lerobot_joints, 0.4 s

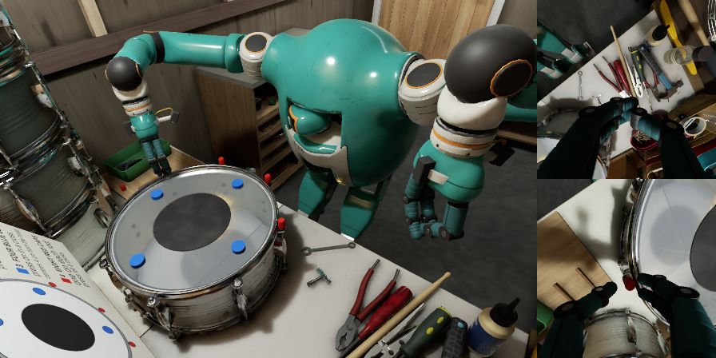R joints 88 86 -53 117 102 -86 -9, 454 -257 931, 3 15 -99, 47 87 15, 27, tips 0 -21 146, 12 23 147, -12 23 147. L joints 85 106 -36 123 -65 100 99, 370 349 1029, 1 1 -100, 61 80 1, 0, tips 0 -1 139, 12 7 141, -12 0 145. Torso joints 404. Base. Camera 718 385 1378, -55 -54 -64, -65 75 -7
{"right_j1.pos": 88.5, "right_j2.pos": 86.4, "right_j3.pos": -52.8, "right_j4.pos": 116.6, "right_j5.pos": 102.3, "right_j6.pos": -85.7, "right_j7.pos": -8.5, "right_grip.pos": 22, "right_thumb_x.pos": 0.0, "right_thumb_y.pos": -21.5, "right_thumb_z.pos": 145.5, "right_index_x.pos": 11.5, "right_index_y.pos": 22.6, "right_index_z.pos": 146.6, "right_middle_x.pos": -11.5, "right_middle_y.pos": 23.3, "right_middle_z.pos": 146.7, "left_j1.pos": 84.6, "left_j2.pos": 106.2, "left_j3.pos": -36.1, "left_j4.pos": 122.6, "left_j5.pos": -64.9, "left_j6.pos": 100.3, "left_j7.pos": 98.8, "left_grip.pos": 0, "left_thumb_x.pos": 0.0, "left_thumb_y.pos": -0.7, "left_thumb_z.pos": 139.3, "left_index_x.pos": 11.5, "left_index_y.pos": 7.3, "left_index_z.pos": 140.7, "left_middle_x.pos": -11.5, "left_middle_y.pos": 0.5, "left_middle_z.pos": 145.4, "t1.pos": 404.4, "forward.pos": 0.0, "left.pos": 0.0, "turn_left.pos": 0.0}

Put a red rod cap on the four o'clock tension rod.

{"right_j1.pos": 92.1, "right_j2.pos": 84.8, "right_j3.pos": -55.0, "right_j4.pos": 116.1, "right_j5.pos": 101.6, "right_j6.pos": -89.3, "right_j7.pos": -6.7, "right_grip.pos": 21, "right_thumb_x.pos": 0.0, "right_thumb_y.pos": -21.8, "right_thumb_z.pos": 145.6, "right_index_x.pos": 11.5, "right_index_y.pos": 21.7, "right_index_z.pos": 146.6, "right_middle_x.pos": -11.5, "right_middle_y.pos": 20.9, "right_middle_z.pos": 146.5, "left_j1.pos": 84.6, "left_j2.pos": 106.2, "left_j3.pos": -36.2, "left_j4.pos": 122.6, "left_j5.pos": -65.0, "left_j6.pos": 100.2, "left_j7.pos": 98.7, "left_grip.pos": 0, "left_thumb_x.pos": 0.0, "left_thumb_y.pos": 6.9, "left_thumb_z.pos": 142.3, "left_index_x.pos": 11.5, "left_index_y.pos": -5.8, "left_index_z.pos": 147.3, "left_middle_x.pos": -11.5, "left_middle_y.pos": -6.8, "left_middle_z.pos": 148.3, "t1.pos": 404.7, "forward.pos": -0.1, "left.pos": -0.1, "turn_left.pos": 0.0}
